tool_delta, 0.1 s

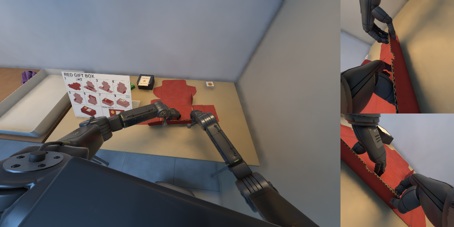R 143 631 401, -1 99 11, -14 -11 98, 3, tips 15 31 102, 18 47 103, 8 45 105, -10 45 102, -23 47 92. L 16 671 429, -12 98 15, -93 -6 -37, 80, tips 13 10 103, 17 -77 107, 11 -88 107, -11 -90 102, -24 -88 86. Base. Head 16 54. Camera 1472, 0 81 58, 100 0 0

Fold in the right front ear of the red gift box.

R493477499500500500497t500524489i499491497m497484492r500497500l500498500 L502488487498508493500t500500500i501492499m495500499r500500500
